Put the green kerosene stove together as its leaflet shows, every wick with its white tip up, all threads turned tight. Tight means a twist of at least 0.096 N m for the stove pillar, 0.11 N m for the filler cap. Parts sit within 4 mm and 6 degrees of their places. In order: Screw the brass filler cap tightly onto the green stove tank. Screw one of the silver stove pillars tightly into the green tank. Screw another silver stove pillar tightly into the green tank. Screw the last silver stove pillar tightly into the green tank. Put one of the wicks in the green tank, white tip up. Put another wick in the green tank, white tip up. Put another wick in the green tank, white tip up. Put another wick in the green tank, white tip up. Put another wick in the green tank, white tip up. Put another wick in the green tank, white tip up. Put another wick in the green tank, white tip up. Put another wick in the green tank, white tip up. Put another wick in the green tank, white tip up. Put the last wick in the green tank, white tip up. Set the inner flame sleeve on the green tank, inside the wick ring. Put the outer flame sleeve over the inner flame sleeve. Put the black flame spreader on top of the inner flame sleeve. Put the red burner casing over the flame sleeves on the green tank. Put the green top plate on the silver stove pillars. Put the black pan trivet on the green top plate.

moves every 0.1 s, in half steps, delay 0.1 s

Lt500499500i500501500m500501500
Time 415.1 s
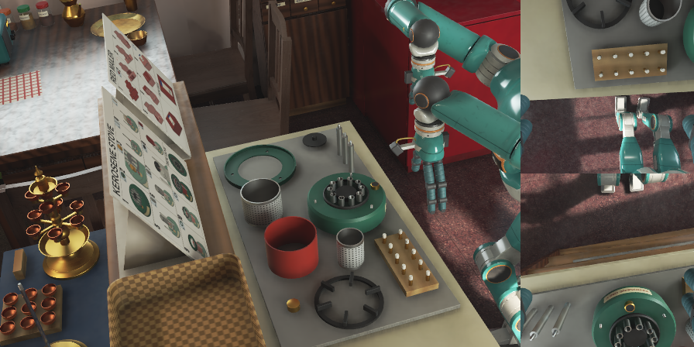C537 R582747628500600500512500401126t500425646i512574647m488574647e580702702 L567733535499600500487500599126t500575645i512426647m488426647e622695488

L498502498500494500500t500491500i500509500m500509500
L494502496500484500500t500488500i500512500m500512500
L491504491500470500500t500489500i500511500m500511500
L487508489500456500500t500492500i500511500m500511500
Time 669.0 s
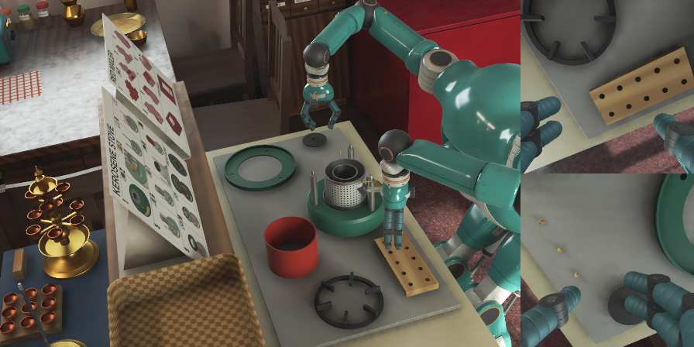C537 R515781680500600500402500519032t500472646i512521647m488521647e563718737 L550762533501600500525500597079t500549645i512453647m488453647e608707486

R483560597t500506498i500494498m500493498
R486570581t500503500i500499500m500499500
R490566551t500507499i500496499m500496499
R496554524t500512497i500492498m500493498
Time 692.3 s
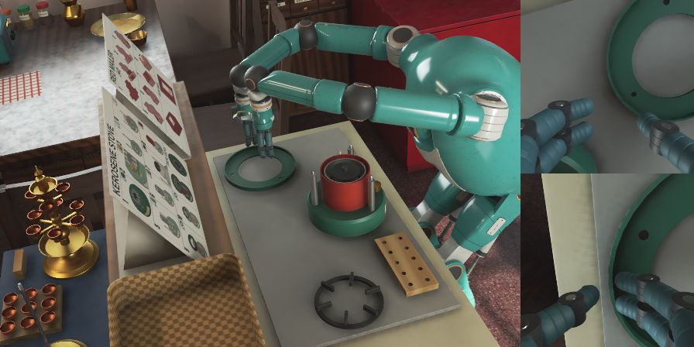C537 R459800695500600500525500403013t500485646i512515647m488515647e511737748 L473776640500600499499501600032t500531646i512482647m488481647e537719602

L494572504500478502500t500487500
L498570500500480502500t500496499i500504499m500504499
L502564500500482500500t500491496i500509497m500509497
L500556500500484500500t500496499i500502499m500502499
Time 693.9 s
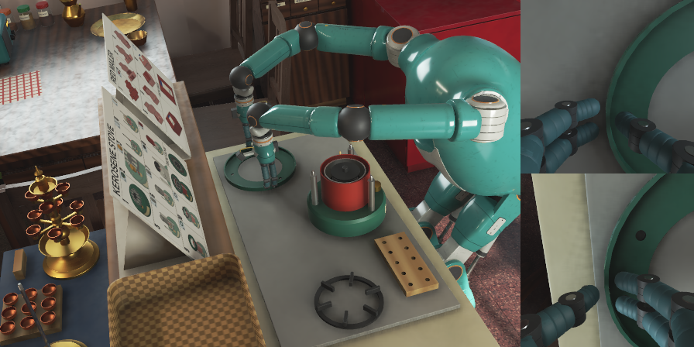C537 R459804694501600495525495403013t500484646i512515647m488515647e512740749 L472802639499600504475496597013t500515646i512486647m488486647e535731597

R500518502492500497500 L502526498510500503500
R500512500 L502516500
hold
hold
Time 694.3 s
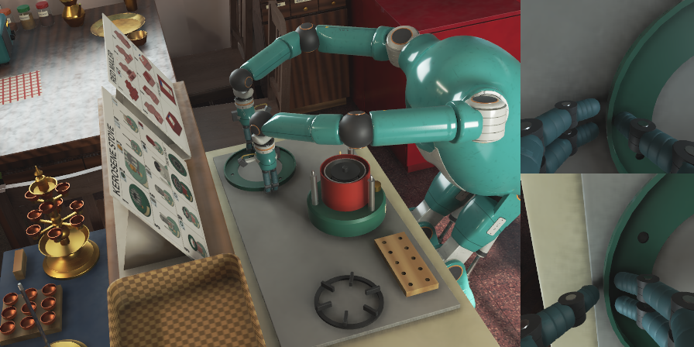C537 R459806694502600491525491404012t500484646i512514646m488514646e512741750 L472805639497600509475491596012t500515645i512486647m488486647e535732594

Rm500501500
R500504502
R500502502 L500504500t500502501
R500500502 L500502500
L500500500
Ri500501500
L500502500
hold
Rt500504500i500496500m500496500 Lt500496500i500504500m500504500
Rt500505500m500495500 Lt500495500i500505500m500505500
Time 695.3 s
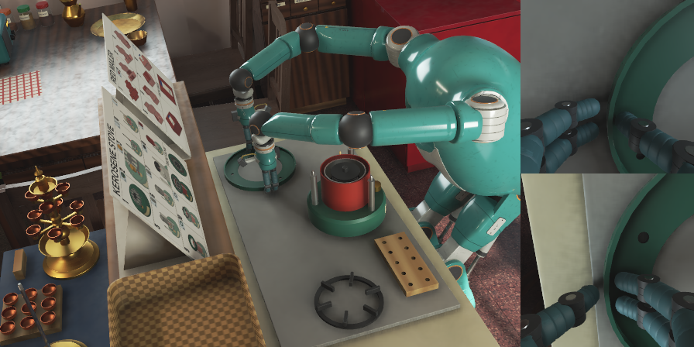C537 R459806694502600492525491404012t500485646i512514647m488514647e512741750 L472805639497600508475491597012t500515646i512486647m488486647e535732594

Rt500505500i500495500m500495500 Lt500494500i500505500m500505500
Rt500505500i500495500m500495500 Lt500494500i500505500m500505500
Rt500505500i500495500m500495500 Lt500494500i500505500m500505500
Rt500501500i500495500m500499500 Lt500495500i500505500m500505500
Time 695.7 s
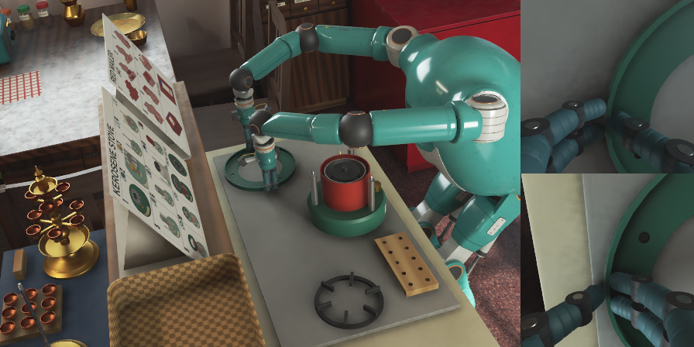C537 R459806694502600492525491404002t500490646i512509647m488509647e512741750 L472804639497600509475491596000t500509646i512492647m488492647e535732594

Rt500504498i500497499m500497499 Lt500495497i500504498m500504498
Rt500509495i500494497m500493497 Lt500490494i500507496m500507496
Rt500514493i500491495m500490495 Lt500486492i500510495m500510495
Rt500514493i500490495m500489495
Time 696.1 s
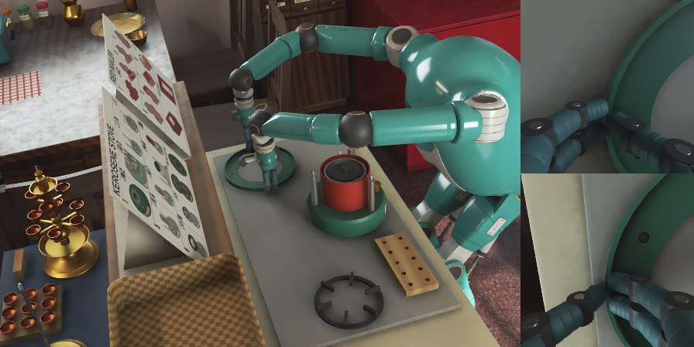C537 R459806694502600492525491404000t500492645i512508646m488508646e512741750 L472805639497600508475491597000t500507645i512493646m488494646e535732594

Ri500490495
hold
Lt500487494
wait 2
R500484500 L500486498
R500464500 L500466498
R500440500 L498438500
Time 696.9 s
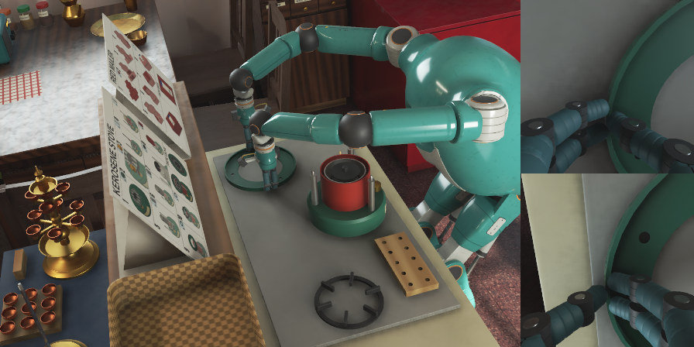C537 R459802694502600492525491404000t500492645i512508646m488508646e512739750 L472801639498600508475491597000t500508645i512494646m488494646e536730594

R502424502 L500422500e504452504
R500416502e500464498 L500416500
R500414500e502460496 L500414500
R500412500e501460492 L498412498
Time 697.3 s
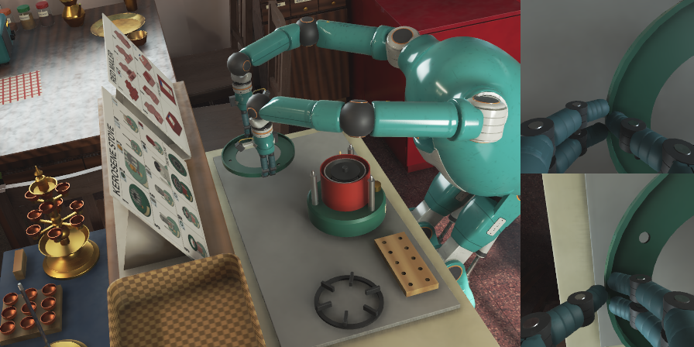C537 R459785694502600492525491404000t500492645i512508646m488508646e513732750 L472784639497600508475491597000t500507645i512494646m488494646e537720594

R502414498 L500414496
R511420493 L509420491
R521422482 L518420479
R535432467500502500500 L535432465
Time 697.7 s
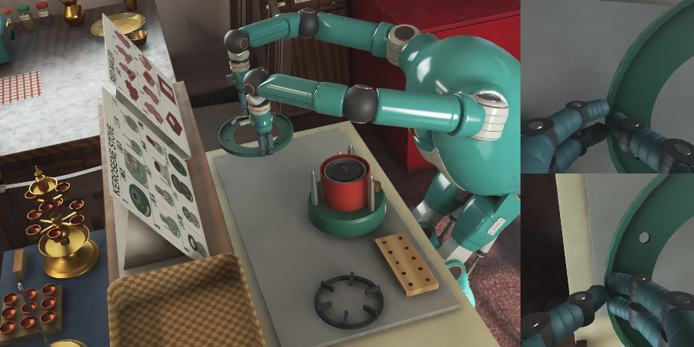C537 R460769693502600492525491404000t500492645i512508646m488508646e513725747 L473768637497600508475491596000t500508645i512494646m488494646e540711593

R548448453 L550448452
R559468442 L559468440500502500500
R565484437e499486488 L563484435
R567494435e495488482 L567494433
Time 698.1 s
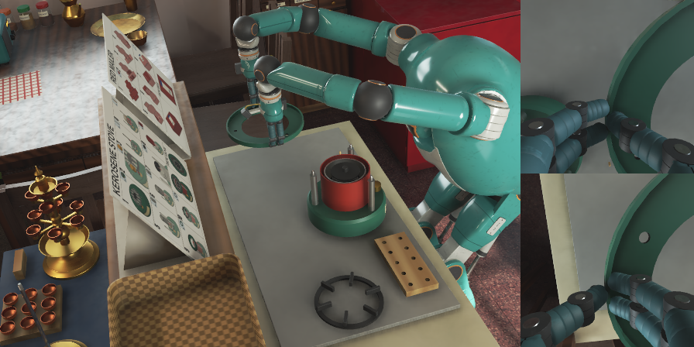C537 R471759682502600492524491403000t500492645i512508646m488508646e512721745 L484758627497600508476491597000t500508645i512494646m488494646e548703575

R567496435e492494475 L567496435
R567496435e492496475 L565494435
R567498435e490492467 L567498433
R567498433e491492465 L567498433
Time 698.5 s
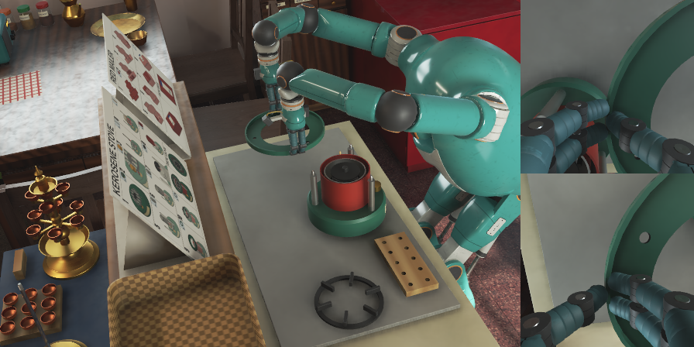C537 R488758666502600492524492403000t500492645i512508646m488508646e510719739 L501757610497600509476491597000t500508645i512494646m488494646e559701557

R567498433e489490455 L567498433
R567498435 L567496433
R567500435 L567498435
R569498435 L567496433
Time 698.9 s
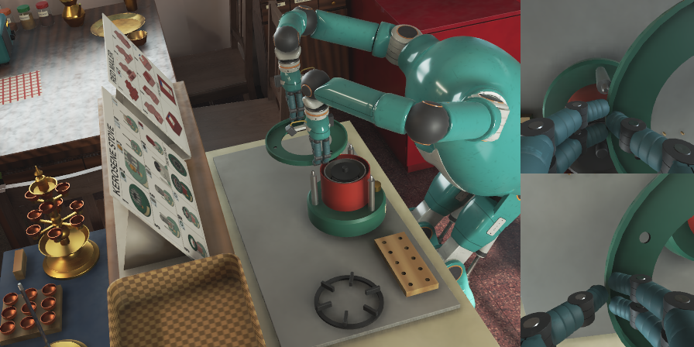C537 R501757653502600492524492403000t500492645i512509646m488509647e508718728 L514756598497600509476491597000t500508645i512494646m488494646e574701542

R569498433 L565496433e576506452
R565498437 L563496437498502498500
R561500440 L561496442
R548500453 L546498453
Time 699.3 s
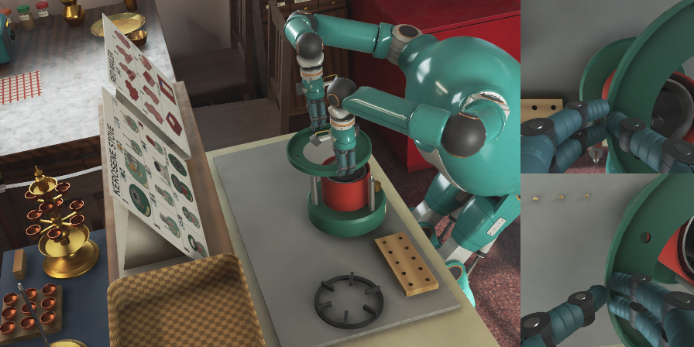C537 R515757639502600492524492403000t500492645i512509646m488509647e507715715 L528756584498600508477492597000t500508645i512494646m488494646e590704532

R534500469 L533498466
R517500485500502500500 L515498485
hold
hold
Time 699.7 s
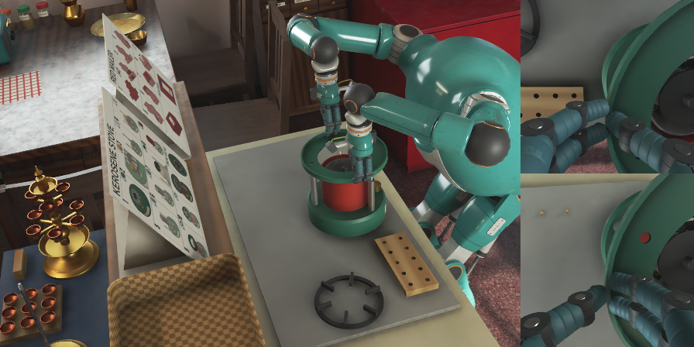C537 R521757633501600492523492403000t500492645i512508646m488509647e508715710 L534756578498600508477492597000t500508645i512494646m488494646e596705530

L500500500
R500504500e500500506 L502502502
R502508502i500489496m500488495e500500506 L504504502500498500500
R502510504500498500500e499500508 L504506502
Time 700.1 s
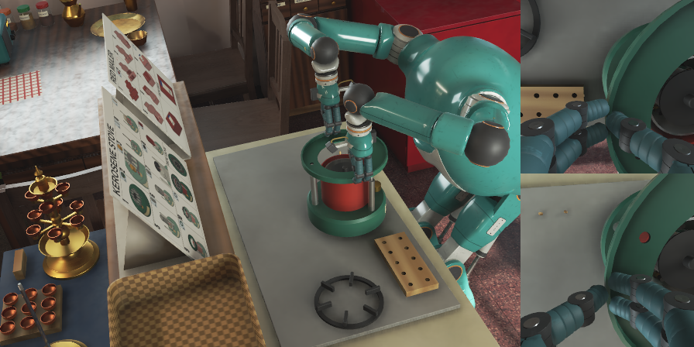C537 R521758634502600492523492403000t500492645i512508646m488509647e508715710 L534756578498600508477492597000t500507645i512494646m488494646e596705530

R500510502 L502508502
R500510500 L500510500
R500510500 L500510500
R500510500 L500510500
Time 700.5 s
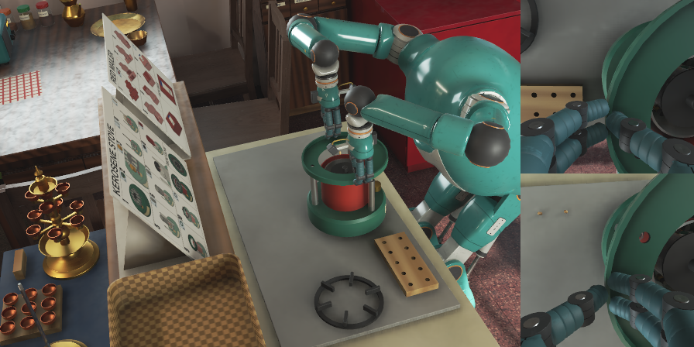C537 R521760634502600492524492403000t500492645i512508646m488508646e507716711 L534759578498600508476492597000t500507645i512494646m488494646e596706530

R500510500 L500510500
R500508500 L500510500
R500508500 L502510500
R500510500 L502510500
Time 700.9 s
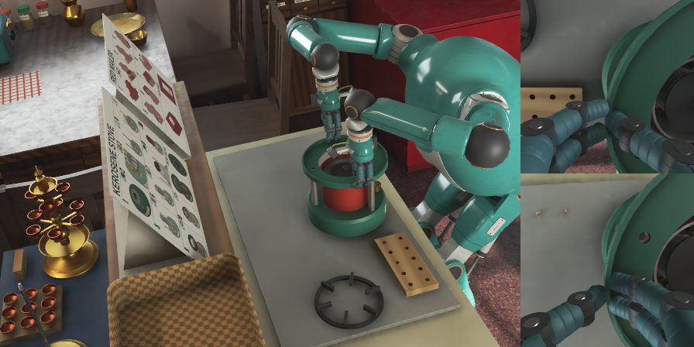C537 R521762634502600492524492403000t500492645i512508646m488508647e507717711 L534761578498600508476492597000t500507645i512494646m488494646e596707529

R500510500 L500510500
R500510500 L500510500
R500510500 L500510500
R500510500 L500510500
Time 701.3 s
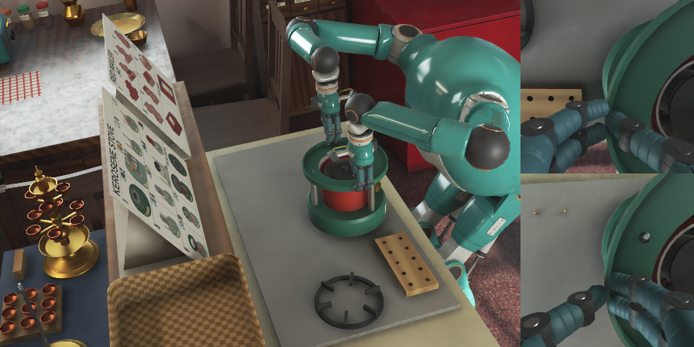C537 R521765634502600492524492403000t500492645i512508646m488508647e507718711 L535763578498600508476492597000t500507645i512494646m488494646e596707529

R500508500 L500510500
R500506502 L500506500
hold
R500504500 L500504500
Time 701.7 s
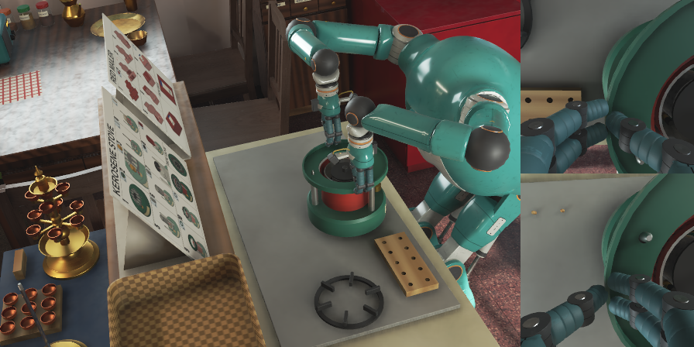C537 R521766634502600491524491403000t500492645i512508646m488508646e507719711 L534765578498600508476492597000t500507645i512494646m488494646e596708529

hold
R500506500t500511495i500491496m500490495 Lt500489495
R500504500t500505498i500496498m500495498 Lt500495498i500504498m500504498
Rt500499500i500501500m500501500 Lt500501500i500499500m500499500
R498502500t500499500i500502500m500502500 L500502500t500502500i500498500m500498500
Rt500498500i500503500m500503500 Lt500503500i500497500m500497500
R500500500t500497500i500504500m500504500 L500500500t500504500i500496500m500496500
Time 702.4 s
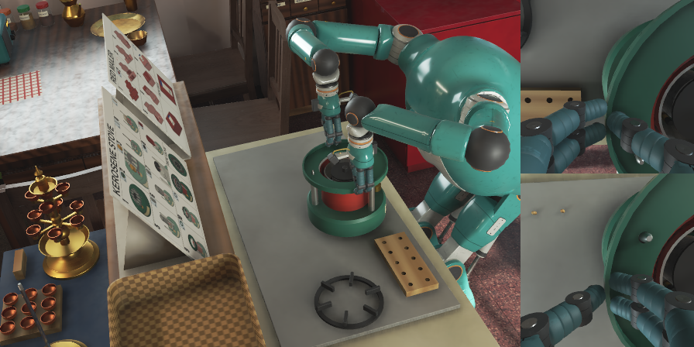C537 R521766634502600492524492403003t500490646i512510646m488510646e507719711 L534765578498600508476492597001t500509645i512491646m488491646e596708529

R500498500t500492499i500508500m500508500 L500498500t500509500i500492500m500492500
R500492500t500493500 L500492500t500510500
R500486500m500504500 L500486500t500506500m500495500
R500480500 L500482500t500502500
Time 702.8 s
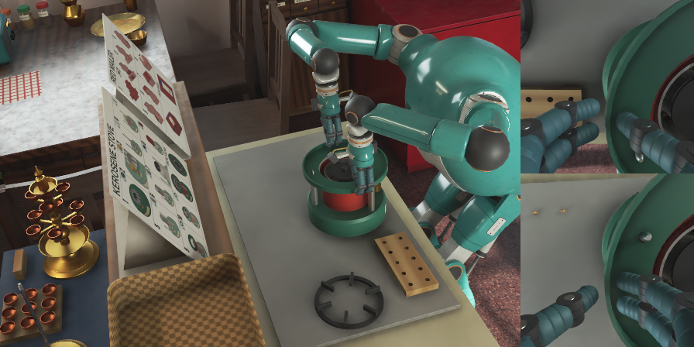C537 R521764634502600492524492403018t500482645i512517646m488517646e507718711 L534763578498600508476492597018t500519645i512484646m488484646e596707529

R500476500i500500501 L500480500
R500480500 L500484500
hold
hold
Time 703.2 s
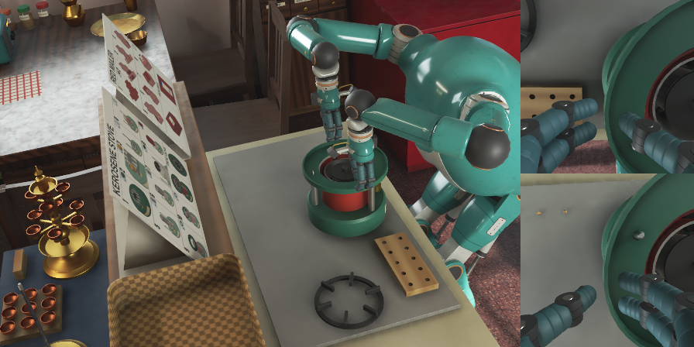C537 R521760634502600492524492403018t500482645i512517647m488517646e507716711 L534760578498600508476492597018t500519645i512483646m488483646e596707529

hold
hold
B500503500
B499506500
B499510500
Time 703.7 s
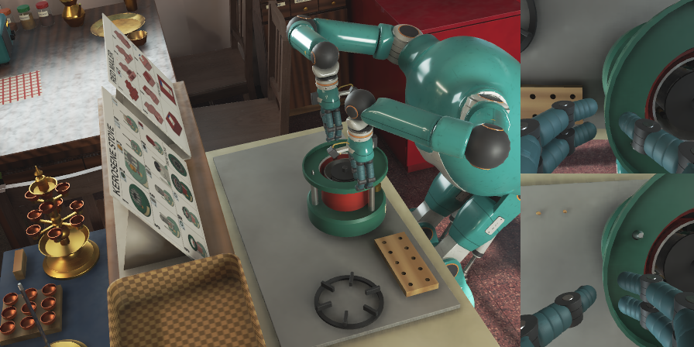C537 R522761633502600492524492403018t500482645i512517647m488517646e508716710 L535760577498600508476492597018t500519645i512483646m488483646e596707528

B498514500
B498518500
B497522500
B497525500
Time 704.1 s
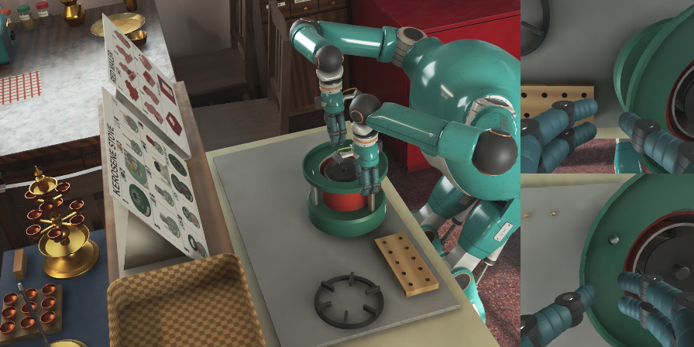C537 R525761626502600492524492403018t500482645i512517647m488517646e511716702 L538760570498600508476492597018t500519645i512483646m488483646e599707521

B497527500
B497530500
B496532500
B496534500
